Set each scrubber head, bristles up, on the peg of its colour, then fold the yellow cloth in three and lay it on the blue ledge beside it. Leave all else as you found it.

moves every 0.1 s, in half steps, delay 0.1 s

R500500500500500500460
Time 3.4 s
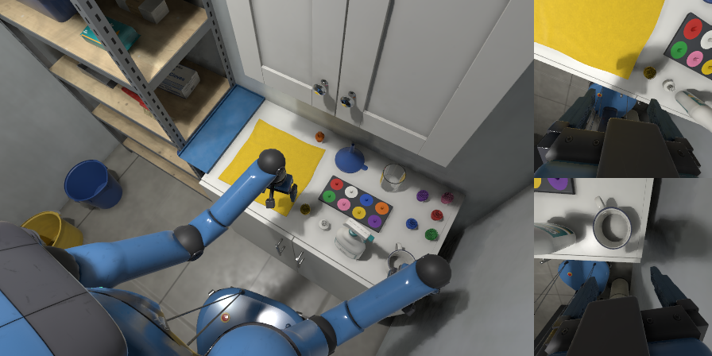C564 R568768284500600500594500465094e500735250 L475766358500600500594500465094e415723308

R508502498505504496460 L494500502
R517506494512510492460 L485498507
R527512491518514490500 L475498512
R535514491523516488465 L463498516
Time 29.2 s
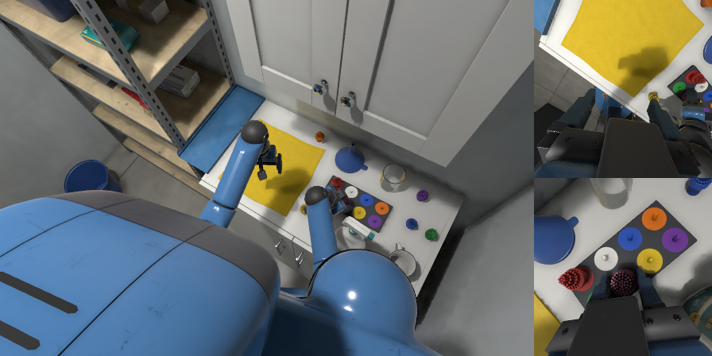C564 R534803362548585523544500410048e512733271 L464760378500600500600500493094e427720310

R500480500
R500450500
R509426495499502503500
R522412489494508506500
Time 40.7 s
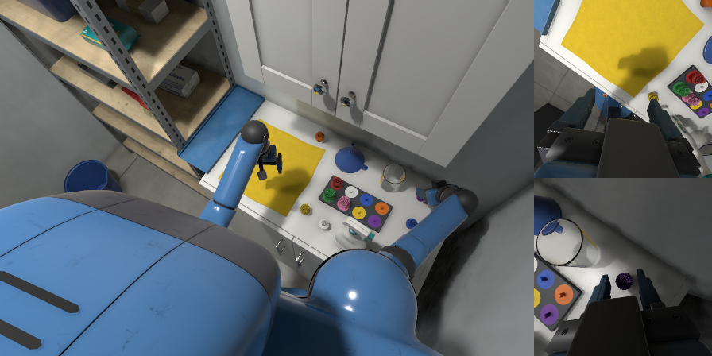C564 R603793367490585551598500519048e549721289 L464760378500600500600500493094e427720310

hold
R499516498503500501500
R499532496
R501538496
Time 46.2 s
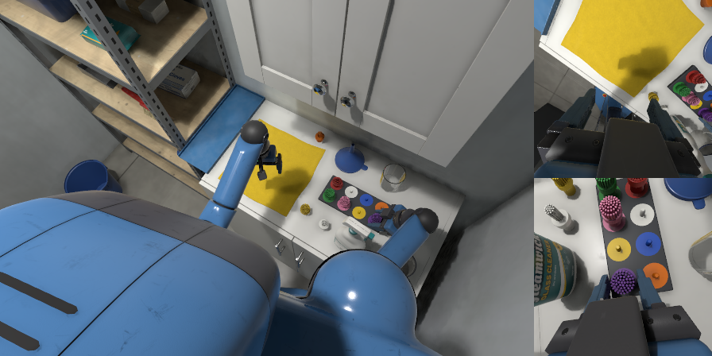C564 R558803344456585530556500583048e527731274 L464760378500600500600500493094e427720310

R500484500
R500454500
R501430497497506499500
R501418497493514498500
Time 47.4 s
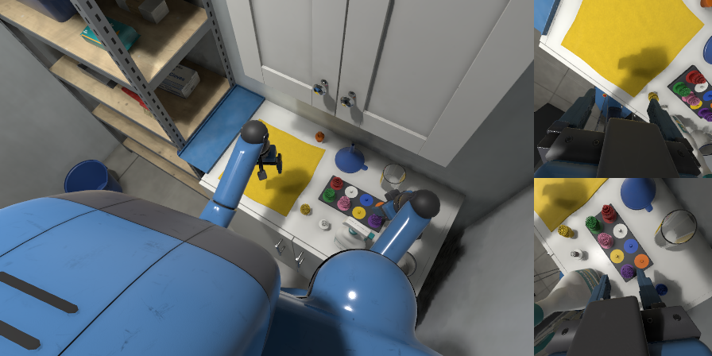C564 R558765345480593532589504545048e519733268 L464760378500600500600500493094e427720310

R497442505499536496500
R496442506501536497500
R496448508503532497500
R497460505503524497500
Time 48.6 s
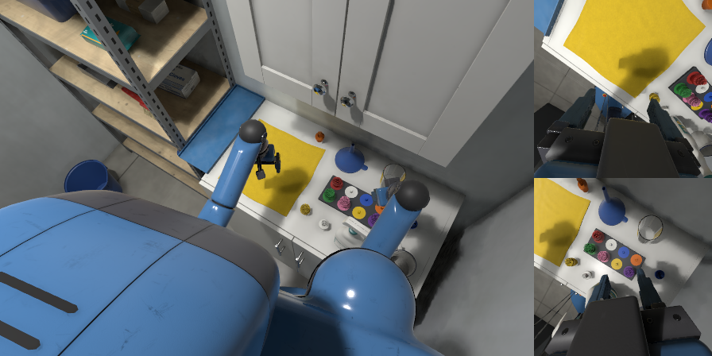C564 R554750350494592538599501513048e514733272 L460759380499600500600501494094e423720313

B525538515
B529544517
B530547518
B530548518
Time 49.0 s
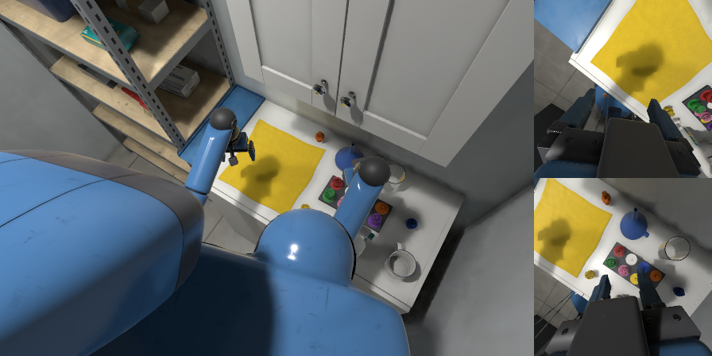C564 R528750369493593537598500519048e495733288 L433760395500600500600500499094e401720324

B529545517
B526540516
B521533514
B516525510
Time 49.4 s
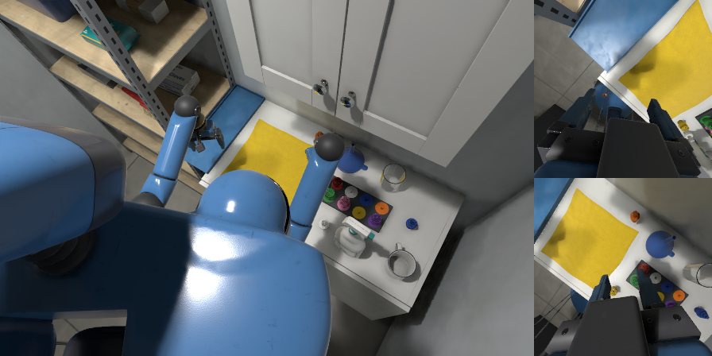C564 R505750385491593536597500523048e475733302 L409760406500600500600500504094e380720334

B510515506
hold
hold
hold
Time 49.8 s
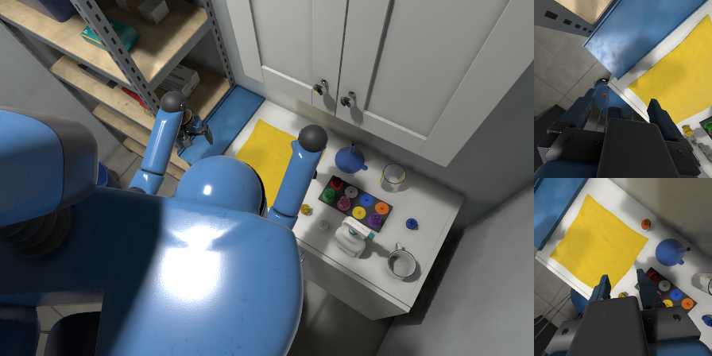C564 R500750388491593536597500524048e471733305 L403760409500600500600500505094e376720336

hold
hold
hold
hold
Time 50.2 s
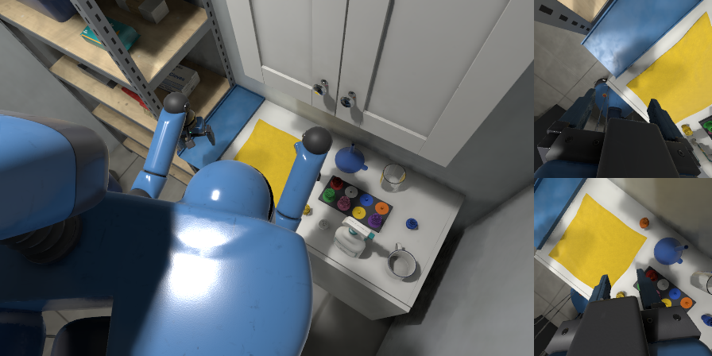C564 R500750388491593536597500524048e471733305 L404760408500600500600500505094e376720336

hold
hold
R508516510498510501500
R510532524497520499500
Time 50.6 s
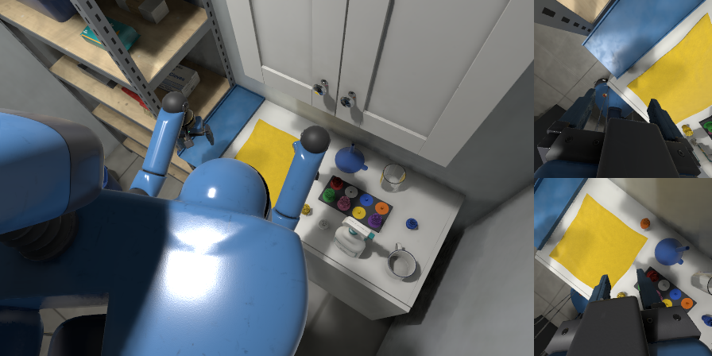C564 R501751389492593536598501521048e471733306 L404760408500600500600500505094e376720336

R510544537497528499500
R512552542496532499500
R515554546496534499500
R515552548497536499500
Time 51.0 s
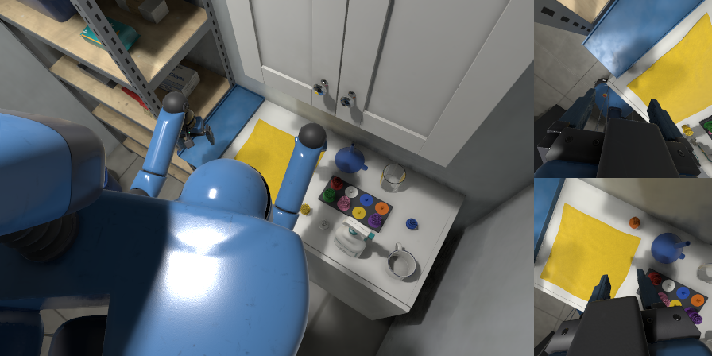C564 R503762398500594534600500498048e472733309 L404760408500600500600500505094e376720336

R518548549497536499500
R520548548497536499500
R520546550497536499500
R519544553500534500500
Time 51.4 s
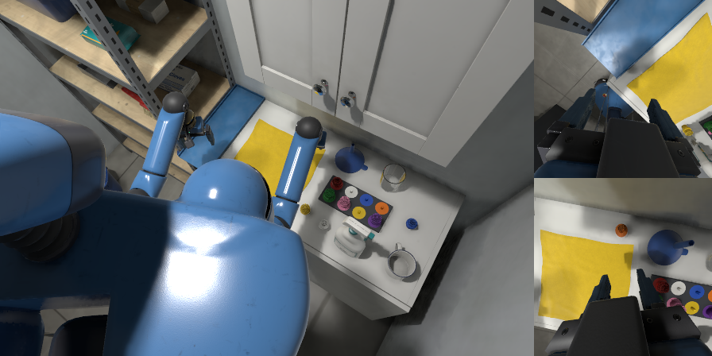C564 R508773409510595530596499471048e474731318 L404760408500600500600500505094e376720336

R520544555500534500500
R522544554501536497500
R522542554503536497500
R520542555504534499500
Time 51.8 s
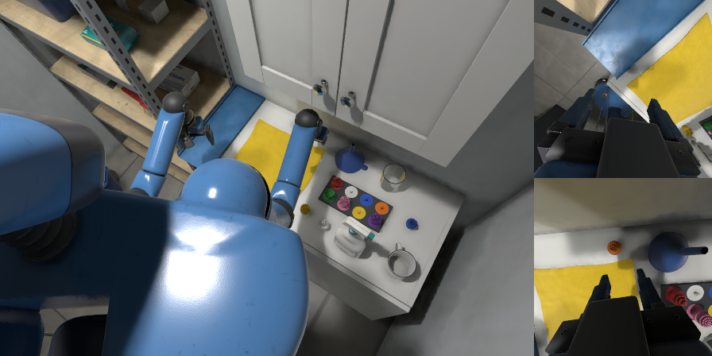C564 R512783421518595527585499447048e477727329 L404760408500600500600500505094e376720336

R522542554506534498500
R521542552505534496500
R516534543505528496500
R511522532506520498500
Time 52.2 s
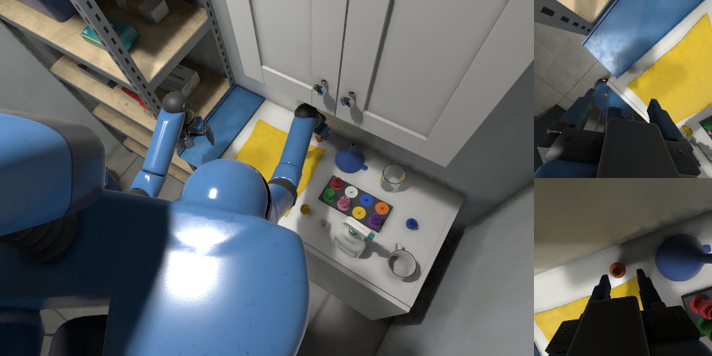C564 R517792432526593525569499428048e480720343 L404760408500600500600500505094e376720336

R506510517504510499500
hold
hold
hold
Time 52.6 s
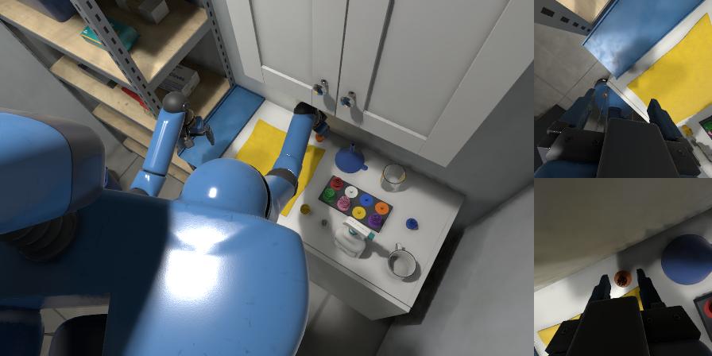C564 R517794434528593525566500425048e480718346 L404760408500600500600500505094e376720336

hold
hold
R499500503500502500500
R498500501
hold
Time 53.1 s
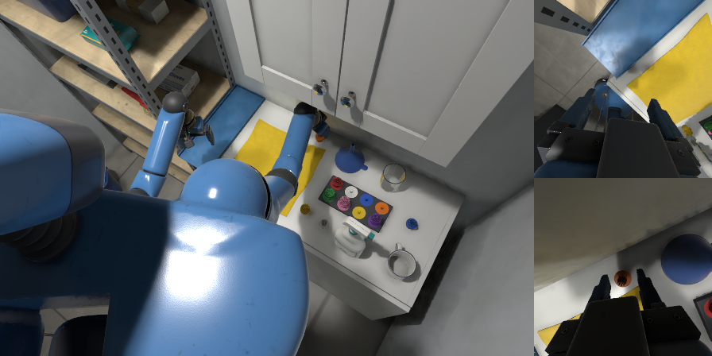C564 R517794435528593525565500424048e480718346 L404760408500600500600500505094e376720336

hold
hold
R496514501500498500500
R492528501
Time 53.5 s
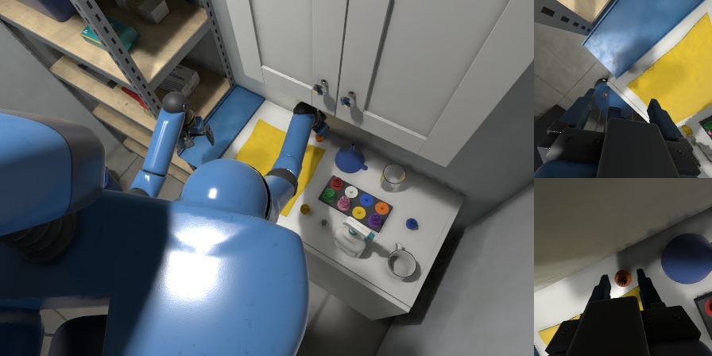C564 R517795435528593525566500425048e480718346 L404760408500600500600500505094e376720336

R494536500
R497540499
R500538500
R500530500
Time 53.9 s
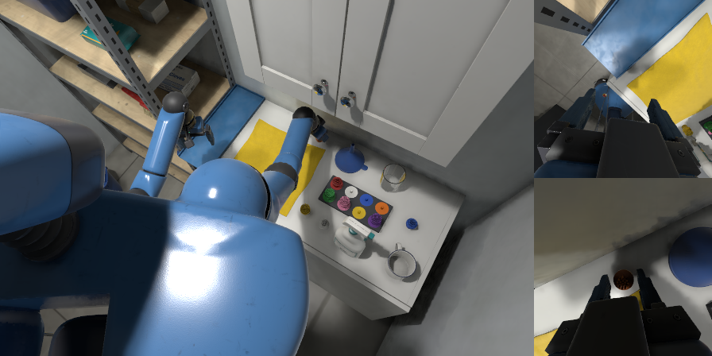C564 R516804435528593525566500425048e481715351 L404760408500600500600500505094e376720336

R499516498
R499504498
hold
hold
R500498500500500500478
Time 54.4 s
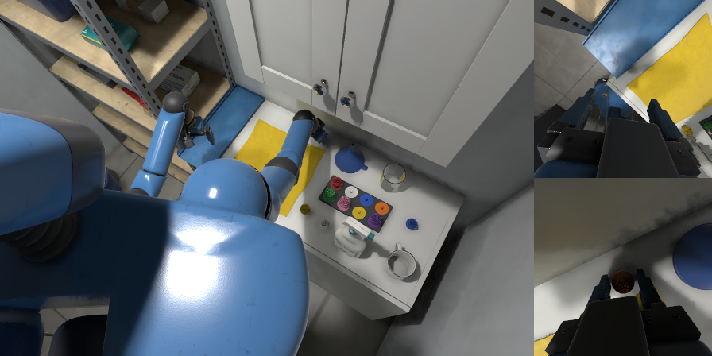C564 R516806435528593525566500425048e481713352 L404760408500600500600500505094e376720336

hold
hold
hold
hold
hold
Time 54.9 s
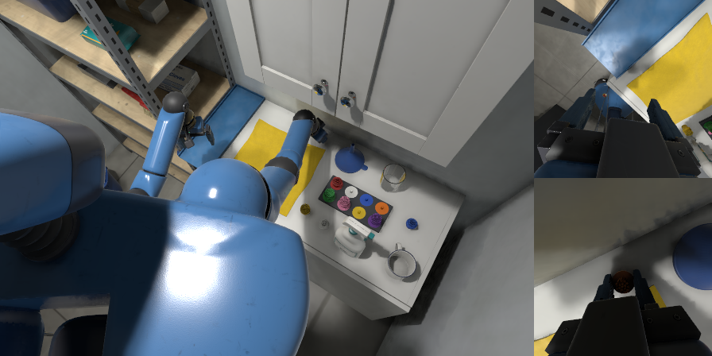C564 R516806435528593525566500425036e481713352 L404760408500600500600500505094e376720336

R501486497500502500500
R503460491501504502500
R509454476500514506500
R516466457497526511500
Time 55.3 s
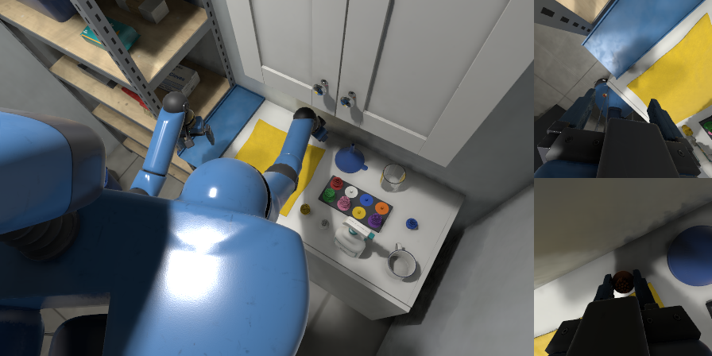C564 R517799432527593524562502422036e480718346 L404760408500600500600500505094e376720336

R522476445497532516500
R523482442499534515500
R524486444498536513500
R524486444495536512500
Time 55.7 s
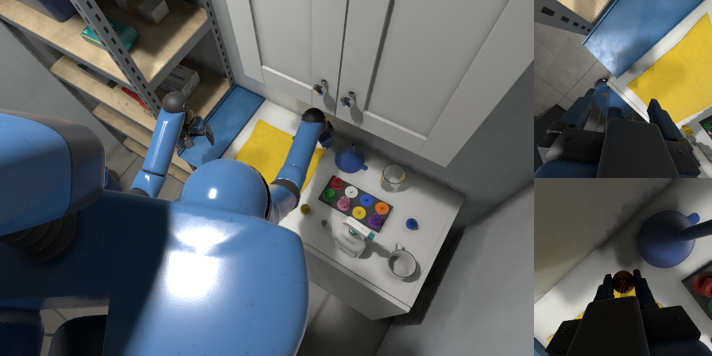C564 R522795420522596516539506408036e481723337 L404760408500600500600500505094e376720336

R524486446495536512500
R527486447495536510500
R528486449494536508500
R528490449494538508500
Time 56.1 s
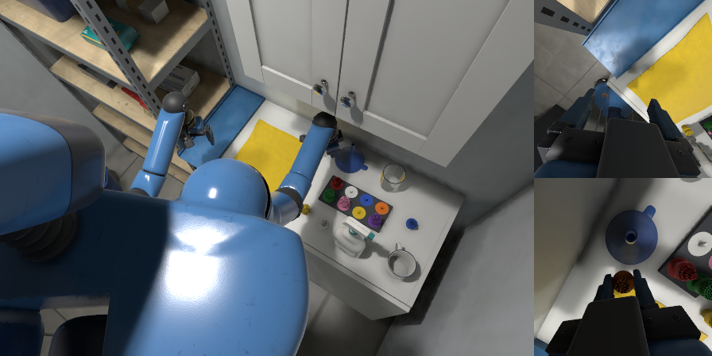C564 R528792408517598507512505401036e483725332 L404760408500600500600500505094e376720336

R530492450496538508500
R531492454496536506500
R531494454493536504500
R534494455492536502500
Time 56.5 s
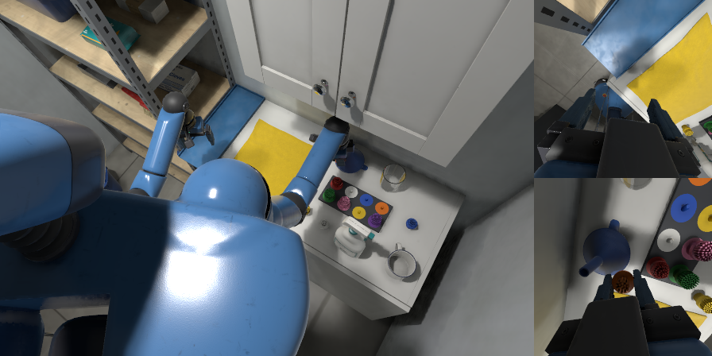C564 R534790397513599499483501401036e486725329 L404760408500600500600500505094e376720336

R534496455494538502500
R534498455494538500500
R534500455494536500500
R534502455493536498500
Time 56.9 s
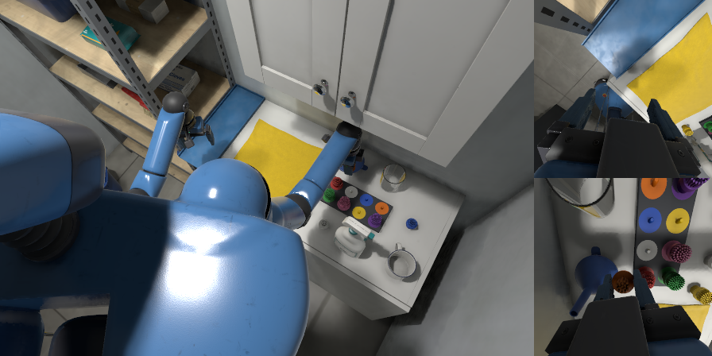C564 R542790387510599491456497410036e489725328 L404760408500600500600500505094e376720336

R536504455492538496500
R536504457492538496500
R534504455492536496500
R534504455492536494500
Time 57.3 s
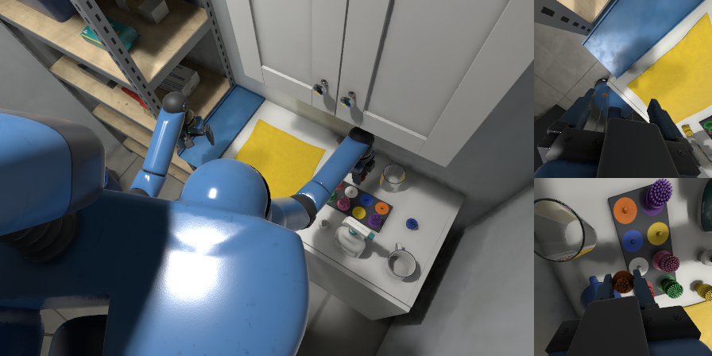C564 R550791378509598483432494427036e492724327 L404760408500600500600500505094e376720336

R534504455492536494500
R536506455492536494500
R536506455491536492500
R534506455491534490500
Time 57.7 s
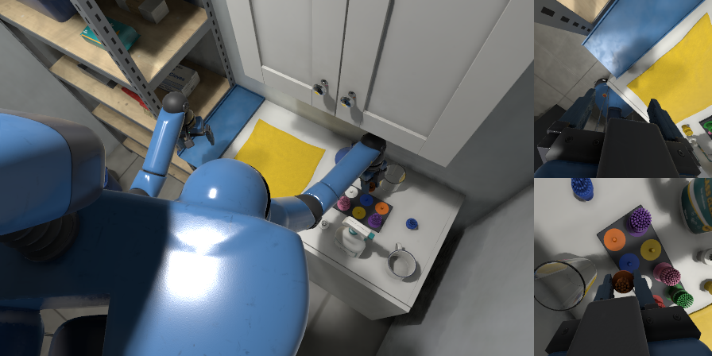C564 R557793367508596474414493450036e497723327 L404760408500600500600500505094e376720336

R536504455490534489500
R534504455492534488500
R531504458492532490500
R525504467493524492500
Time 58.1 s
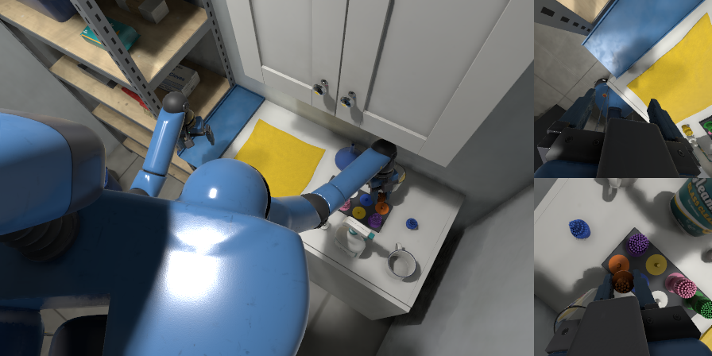C564 R565794358507594466404498474036e501721327 L404760408500600500600500505094e376720336

R516502478496516493500
R505500490
hold
hold
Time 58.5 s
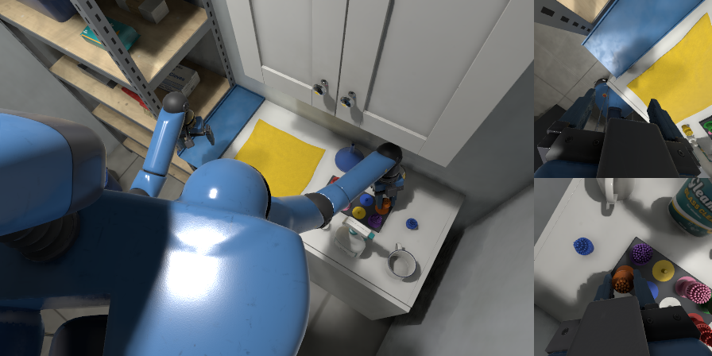C564 R567794355508593463402501481036e503721327 L404760408500600500600500505094e376720336

R500500500
hold
hold
R499514498
R499530498
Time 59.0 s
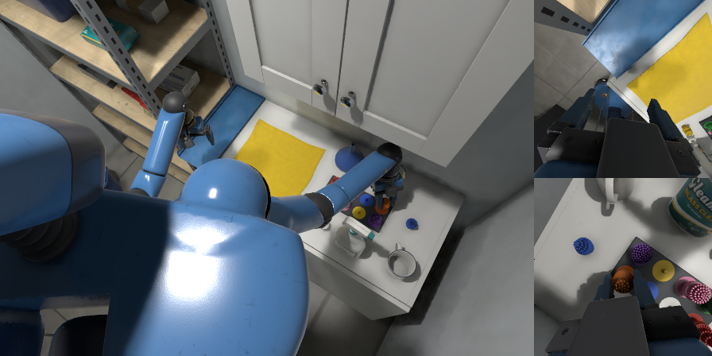C564 R567796355508593463402500481036e503720327 L404760408500600500600500505094e376720336

R499530498
R500522500
R500518500
R500516500
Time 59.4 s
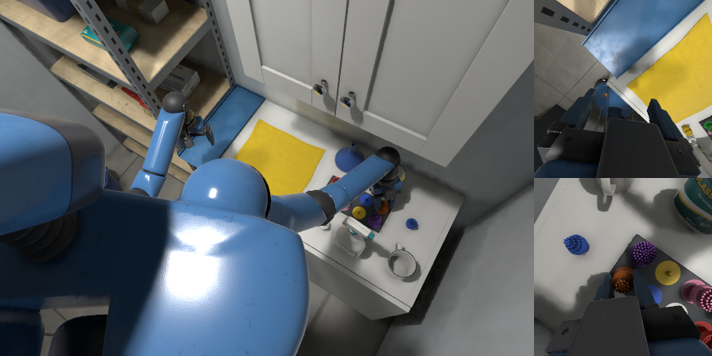C564 R567801355508593463402500481036e505719328 L404760408500600500600500505094e376720336

hold
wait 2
R500502500500500500514
R500502500500500500512
hold
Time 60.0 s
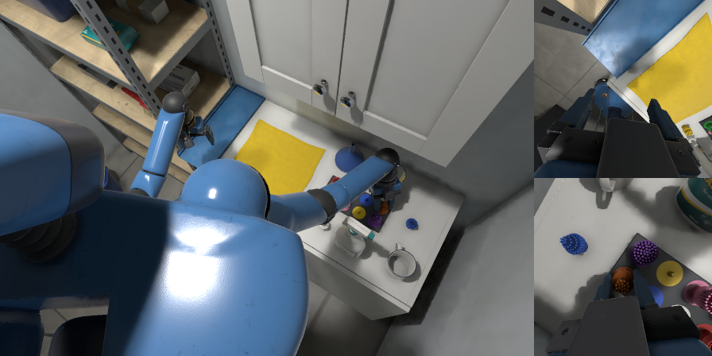C564 R567802355508593463402500481036e505718329 L404760408500600500600500505094e376720336

hold
hold
hold
R500484500
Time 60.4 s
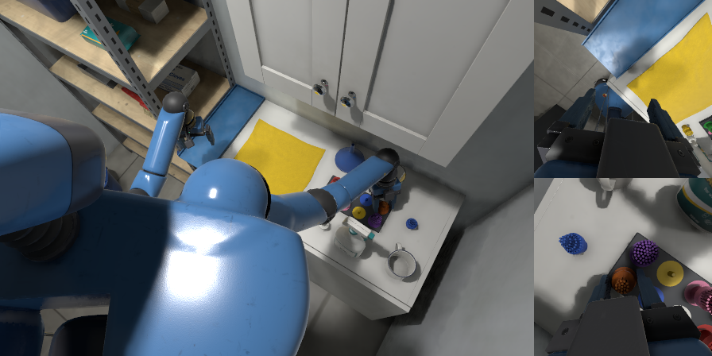C564 R567803355508593463402500481048e505718329 L404760408500600500600500505094e376720336

R500456500
R488440495503498501500
R465436490507494502500
R443444485509492503500
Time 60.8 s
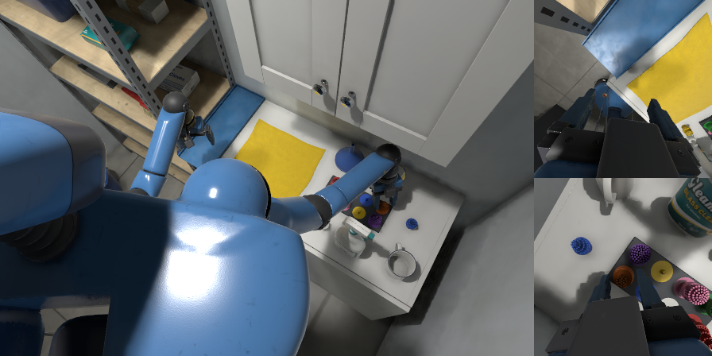C564 R564791354508594466402501478048e498724323 L404760408500600500600500505094e376720336

R420464480510488505500
R407486478510486505500
R402502477510488505500
R403512475508488506500
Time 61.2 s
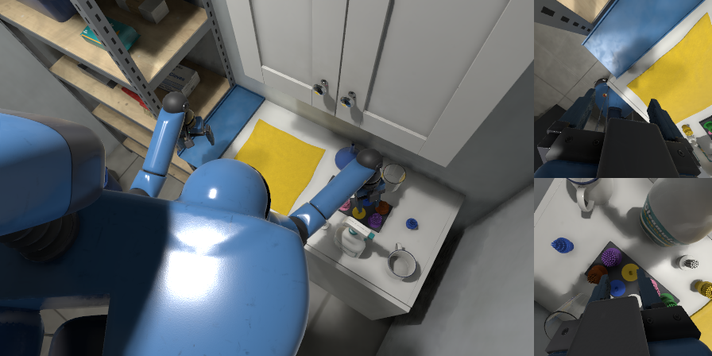C564 R545787350508597475405500470048e481731310 L404760408500600500600500505094e376720336

R403518473506486504500
R405520474503488503500
R406524476503488503500
R415524477504490501500
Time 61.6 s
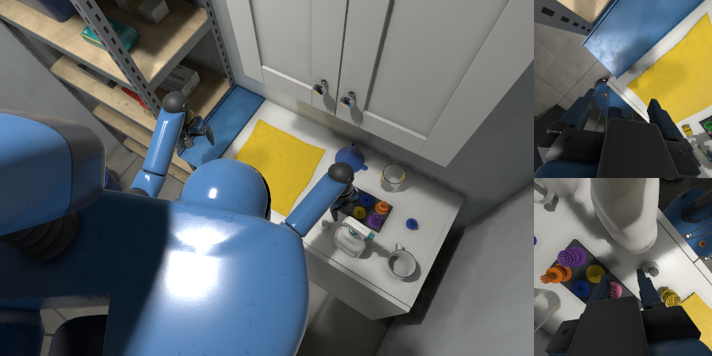C564 R524791344508598479408499460048e466734296 L404760408500600500600500505094e376720336

R435520481503492501500
R458514488503494501500
R481508494
R496502499500500500500
